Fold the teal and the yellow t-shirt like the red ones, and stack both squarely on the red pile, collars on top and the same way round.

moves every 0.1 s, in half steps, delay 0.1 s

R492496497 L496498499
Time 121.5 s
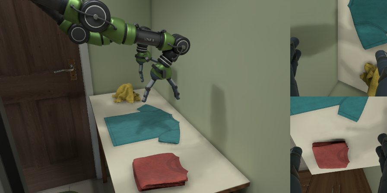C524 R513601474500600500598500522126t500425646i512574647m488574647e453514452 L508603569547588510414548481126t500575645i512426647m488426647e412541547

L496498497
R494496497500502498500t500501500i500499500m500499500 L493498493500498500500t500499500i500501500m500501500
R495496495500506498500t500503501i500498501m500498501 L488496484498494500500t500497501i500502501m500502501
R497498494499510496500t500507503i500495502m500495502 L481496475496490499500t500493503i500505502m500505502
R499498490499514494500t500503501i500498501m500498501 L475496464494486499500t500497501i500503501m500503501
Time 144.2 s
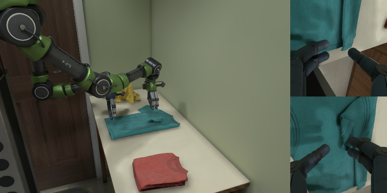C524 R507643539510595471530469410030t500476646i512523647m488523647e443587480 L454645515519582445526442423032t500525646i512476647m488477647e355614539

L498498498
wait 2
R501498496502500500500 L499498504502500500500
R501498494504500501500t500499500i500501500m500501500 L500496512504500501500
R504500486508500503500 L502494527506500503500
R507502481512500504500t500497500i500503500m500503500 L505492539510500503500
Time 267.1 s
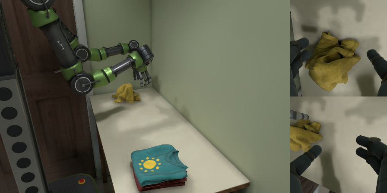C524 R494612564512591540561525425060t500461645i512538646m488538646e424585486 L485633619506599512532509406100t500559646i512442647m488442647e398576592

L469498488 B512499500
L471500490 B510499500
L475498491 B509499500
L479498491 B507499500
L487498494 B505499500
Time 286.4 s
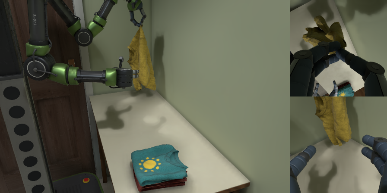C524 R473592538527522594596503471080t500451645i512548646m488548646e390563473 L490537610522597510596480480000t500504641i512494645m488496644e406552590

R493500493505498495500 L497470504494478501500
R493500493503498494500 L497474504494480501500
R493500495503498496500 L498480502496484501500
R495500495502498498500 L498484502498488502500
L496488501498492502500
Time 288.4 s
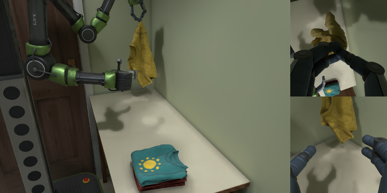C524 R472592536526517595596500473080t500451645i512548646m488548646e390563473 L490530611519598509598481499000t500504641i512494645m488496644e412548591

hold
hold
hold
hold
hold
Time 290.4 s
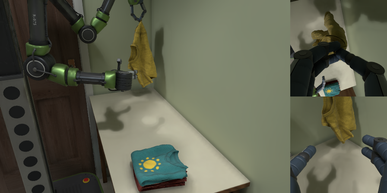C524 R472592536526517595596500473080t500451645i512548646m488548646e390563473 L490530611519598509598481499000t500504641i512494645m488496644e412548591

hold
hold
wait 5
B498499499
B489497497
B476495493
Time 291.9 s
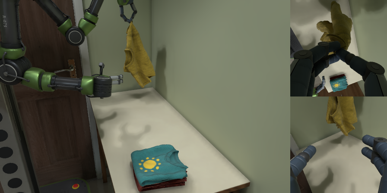C524 R452592515531517593595500468080t500451645i512548646m488548646e370563460 L474530589519598508598481494000t500504641i512494645m488496644e398548575

B447488483
B456490486
B468493490
B482496494
hold
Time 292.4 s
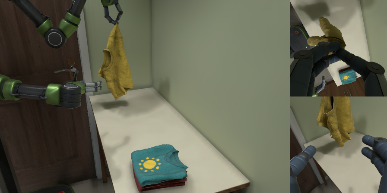C524 R432592496536517592593500463080t500451645i512548646m488548646e346563443 L457530568520598507598481489000t500504641i512495645m488496644e380548558

hold
hold
hold
hold
L487492494
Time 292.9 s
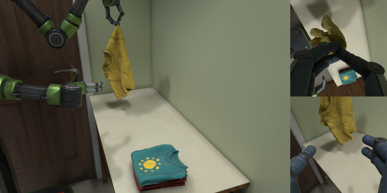C524 R433593497536517592593500463080t500451645i512548646m488548646e345563442 L460531569519598506598482489000t500504641i512495645m488496644e379548557

hold
hold
hold
hold
hold
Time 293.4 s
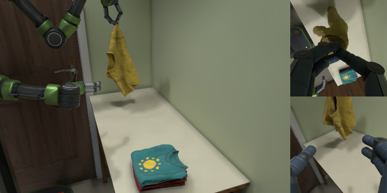C524 R432592496536517592593500463080t500451645i512548646m488548646e344563442 L458530568519598507598481489000t500504641i512495645m488496644e379548557

hold
hold
hold
hold
hold
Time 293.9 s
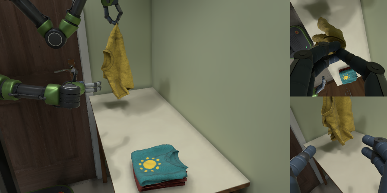C524 R432592496536517592593500463080t500451645i512548646m488548646e344563442 L458530568519598507598481489000t500504641i512495645m488496644e379548557

hold
hold
hold
hold
hold
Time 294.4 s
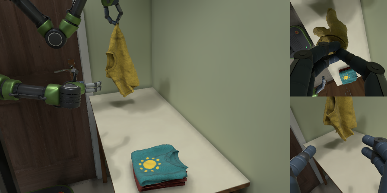C524 R432592496536517592593500463080t500451645i512548646m488548646e344563442 L458530569519598507598481489000t500504641i512495645m488496644e379548557

hold
hold
hold
hold
hold
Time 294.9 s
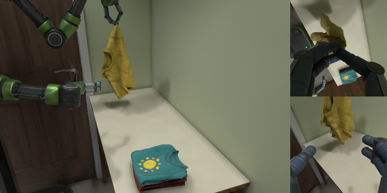C524 R432592496536517592593500463080t500451645i512548646m488548646e344563442 L458530568519598507598481489000t500504641i512495645m488496644e379548557

hold
hold
hold
hold
hold
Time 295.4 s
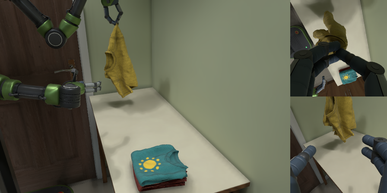C524 R432592496536517592593500463080t500451645i512548646m488548646e344563442 L458530568519598507598481489000t500504641i512495645m488496644e379548557

hold
hold
hold
hold
hold
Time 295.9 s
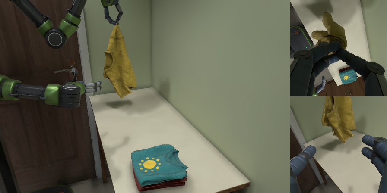C524 R432592496536517592593500463080t500451645i512548646m488548646e344563442 L458530568519598507598481489000t500504641i512495645m488496644e379548557

hold
hold
hold
hold
hold
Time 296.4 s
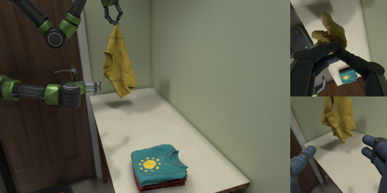C524 R432592496536517592593500463080t500451645i512548646m488548646e344563442 L458530568519598507598481489000t500504641i512495645m488496644e379548557

hold
hold
hold
hold
hold
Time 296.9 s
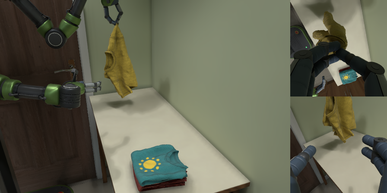C524 R432592496536517592593500463080t500451645i512548646m488548646e344563442 L458530568519598507598481489000t500504641i512495645m488496644e379548557

hold
hold
hold
hold
hold
R497504506500502500500i500499500
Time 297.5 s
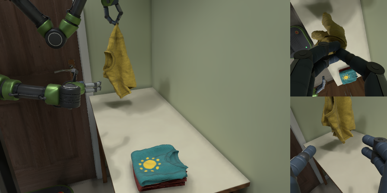C524 R432592496536517592593500463080t500451645i512548646m488548646e344563442 L458530568519598507598481489000t500504641i512495645m488496644e379548557

R494510511500504500500t500501500m500499500
R492520525500510500500t500505500i500496500m500496500
R489530535500516500500t500503500i500497500m500497500
R488540547500520500500t500504500i500496500m500496500
R484546554500524500500t500502500
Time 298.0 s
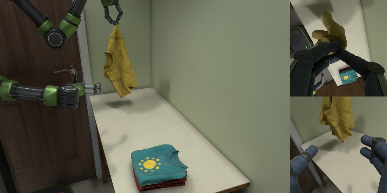C524 R432596501542517589590500457074t500454645i512545646m488545646e342562441 L458530568519598507598481489000t500504641i512495645m488496644e379548557

R486548559500524500500t500505500i500497500m500496500
R488548559500526498500t500502500i500497500
R488548557500526500500t500504500i500496500m500497500
R490546557500526500500t500501500
R494544560500526500500t500504500i500497500m500497500
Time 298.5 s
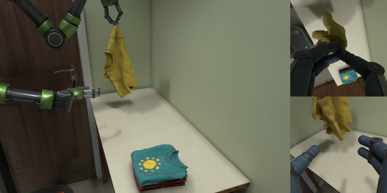C524 R430607513558517580581500441065t500459645i512541646m488541646e337561434 L458530569519598507598481489000t500504641i512495645m488496644e379548557

R498544560500528500500t500501500i500499500m500499500
R504542561498528500500t500504500i500497500m500497500
R512540562498530500500t500501500i500499500m500499500
R519538565500528500500t500504500i500497500m500497500
R523538566500528500500t500501500i500499500m500499500
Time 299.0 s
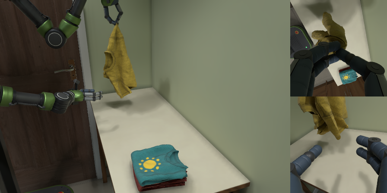C524 R431616526574517565566500425059t500462646i512538646m488539646e345562428 L458530568519598507598481489000t500504641i512495645m488496644e379548557

R524536560500526500500t500504500i500497500m500497500
R523532554498524502500t500501500i500499500m500499500
R517524539498518502500t500499500m500499500
R511514526
R504506513500506500500
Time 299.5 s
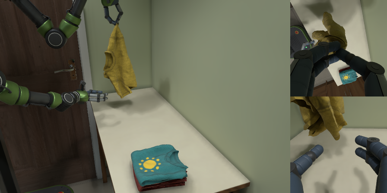C524 R437623538584517551552500415056t500464646i512536647m488537647e357564435 L458530569519598507598481489000t500504641i512495645m488496644e379548557

R501500506500502500500
R498500500
hold
hold
hold
hold
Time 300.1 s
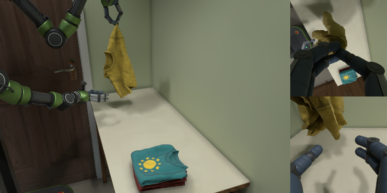C524 R437624539585517550551499414056t500463646i512536647m488537647e359564437 L458530569519598507598481489000t500504641i512495645m488496644e379548557

R498498500
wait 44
R504500503
R509504505502498500500t500501500
R518508513502496498500t500501500m500499500
R528512520502494498500
R535514525503494496500i500499500
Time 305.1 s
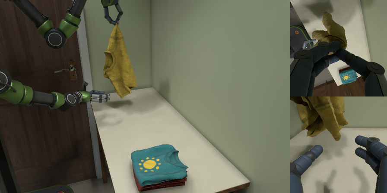C524 R440625540584517552552500415056t500464646i512536647m488536647e360564439 L458530569519598507598481489000t500504641i512495645m488496644e379548557

R539516528502494498500t500501500
R539514528502492498500m500499500
R539512528502492498500
R539510528t500504500i500497500m500497500
R541508528500496498500t500501500
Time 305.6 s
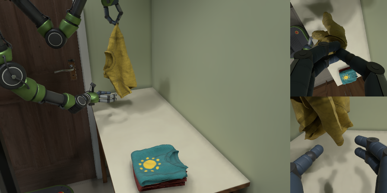C524 R448628546581514556557501418054t500464646i512535647m488535647e369564450 L458530569519598507598481489000t500504641i512495645m488496644e379548557

R540506530500496498500t500504499i500497499m500497499
R540506530t500501500i500499500m500499500
R540506530500496498500i500499500m500499500
R537504527t500499500
R528502520
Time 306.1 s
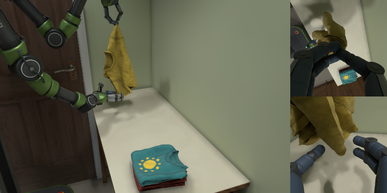C524 R457630553580512559559500419048t500467645i512532646m488533646e381560462 L458530569519598507598481489000t500504641i512495645m488496644e379548557

R518498513
R509498505
hold
hold
hold
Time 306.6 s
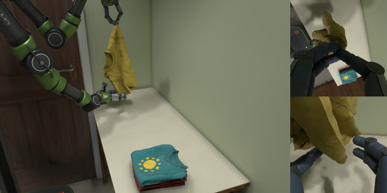C524 R461630556580512559559500420049t500467645i512532646m488532646e388556469 L458530569519598507598481489000t500504641i512495645m488496644e379548557

hold
Rt500503500i500497500m500497500
Rt500505500i500496500m500496500
Rt500502500i500498500m500497500
Rt500506499i500495499m500495499
Rt500502500i500497500m500497500
Rt500504500i500497500m500497500
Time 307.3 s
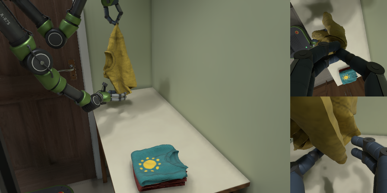C524 R461630556580513559559500420041t500471645i512529646m488529646e388556469 L458530569519598507598481489000t500504641i512495645m488496644e379548557

Rt500502501
Rt500504500i500497500m500497500
Rt500511497i500491498m500491498
Rt500503499i500499500m500499500
Rt500507498i500495499m500495499
Rt500498501i500501501m500501501
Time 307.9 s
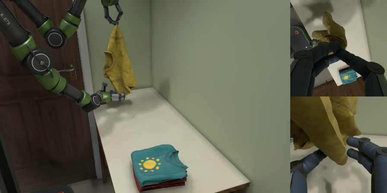C524 R461630556580513559559500420023t500481644i512521645m488521645e388556469 L458530569519598507598481489000t500504641i512495645m488496644e379548557

Rt500503500i500497500m500497500
Rt500497502i500501501m500501501
Rt500506499i500495499m500495499
Rt500514495i500489497m500489497
Rt500516493i500487496m500487496
Rt500510497i500491498m500491498
Rt500502500i500497500m500496500
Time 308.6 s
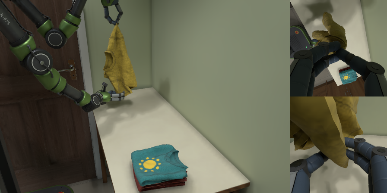C524 R461630556580513559559500420002t500493640i512512644m488512644e388556469 L458530569519598507598481489000t500504641i512495645m488496644e379548557

Rt500498502m500500501
Rt500500501i500498500m500498500
Rt500502501i500497500
Rt500505499i500496499m500496499
Rt500512494i500490496m500489496
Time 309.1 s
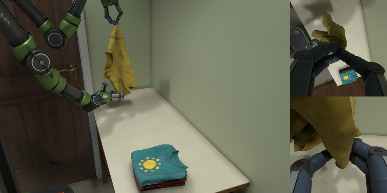C524 R461630556580513559559500420000t500494641i512509644m488509644e388556469 L458530569519598507598481489000t500504641i512495645m488496644e379548557

Rt500514493i500487495m500487495
Rt500514492i500486494m500487494
Rt500515492m500487494
Ri500486494
hold
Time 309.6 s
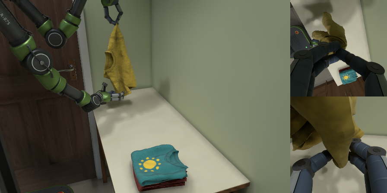C524 R461630556580513559559500420000t500496641i512508644m488507644e388556469 L458530569519598507598481489000t500504641i512495645m488496644e379548557

hold
Rm500487494
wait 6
R498496498500498500500 L498500500
R499496494498498498500
R499494490496498497500 L496502499
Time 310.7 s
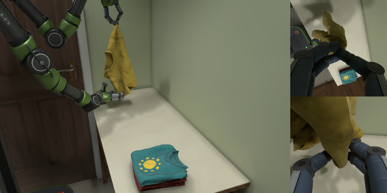C524 R461630556580513559560500420000t500496641i512508644m488507644e388556469 L458530569519598507598481489000t500504641i512495645m488496644e379548557

R498494486494498497500 L496504499
R498490484492498497500 L496506501500498500500
R499488480490496497500 L496506501
R501486476488496496500 L496508501
R504484472486496496500 L495510503500498500500
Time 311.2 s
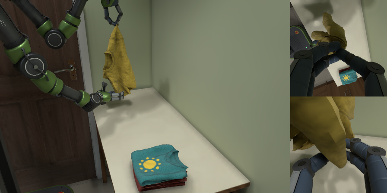C524 R461629553579514560561495421000t500496641i512508644m488507644e384559463 L458532569519598507598482489000t500504641i512495645m488496644e378548557

R502482468485496494500 L494514503
R503480466483496494500 L493516505500498500500
R503480464483494494500 L493518505500498498500
R505478462481494493500 L493518505
R505476460481494491500 L492518503500496498500
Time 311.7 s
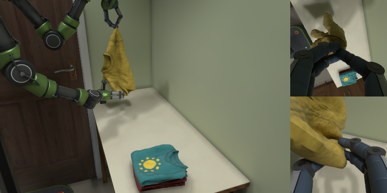C524 R462626547577518561564484425000t500496641i512508644m488507644e376563454 L457535570519598507598481490000t500504641i512494645m488496644e375550557

R505476460481494491500 L492518503
R505476460483494494500 L492520503
R508474459483496494500 L493520505498498500500
R506474458481496493500 L491522505
R508472459481494493500 L491522505498498500500
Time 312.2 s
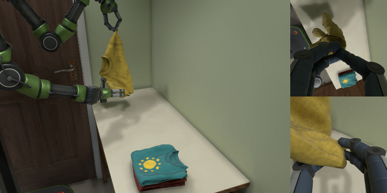C524 R464621538575523562566470431000t500496641i512508644m488507644e370564447 L456540571520598507598481492000t500504641i512494645m488496644e371552556

R508474459481494493500 L491522505498498500500
R508472455481494493500 L491524505
R509470453479494491500 L491526505496498499500
R509468453479494491500 L490528503496498497500
R511468453479494491500 L490528503496500497500
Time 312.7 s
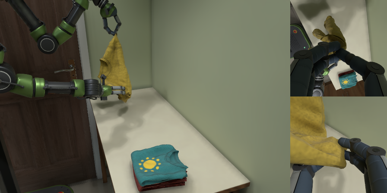C524 R466615529574528561567457439000t500496641i512508644m488507644e365564443 L455545573520598506598481494000t500504641i512494645m488496644e367555556

R511466451479494493500 L488530502496500497500
R511464449479494493500 L487530504
R511464449479494493500 L487532504496498499500
R509464449479494493500 L489530505496498499500
R511462451479494493500 L490532503
